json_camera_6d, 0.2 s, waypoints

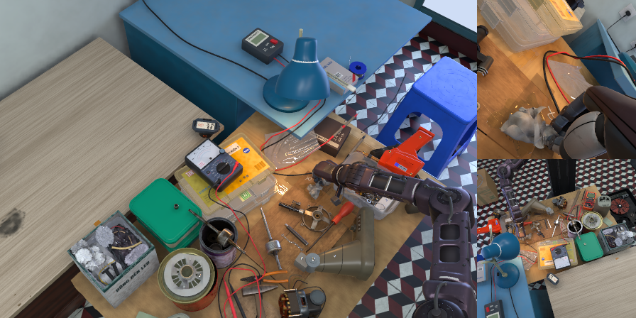R 251 72 1428, 3 43 90, -70 -64 32, 0, tips 11 38 102, 17 45 105, 3 46 104, -10 40 102, -24 42 92. Camera 1244, 4 -55 -84
{"arm": {"position": [0.251, 0.072, 1.428], "rotation": [-0.715, 0.640, -0.284, -0.699, -0.638, 0.323], "gripper": 0.000, "thumb": [0.011, 0.038, 0.102], "index": [0.017, 0.045, 0.105], "middle": [0.003, 0.046, 0.104], "ring": [-0.010, 0.040, 0.102], "little": [-0.024, 0.042, 0.092]}}

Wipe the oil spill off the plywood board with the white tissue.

{"arm": {"position": [0.252, 0.071, 1.428], "rotation": [-0.714, 0.640, -0.283, -0.699, -0.638, 0.323], "gripper": 0.001, "thumb": [0.014, 0.046, 0.099], "index": [0.017, 0.038, 0.102], "middle": [0.003, 0.044, 0.103], "ring": [-0.010, 0.040, 0.102], "little": [-0.023, 0.042, 0.092]}}
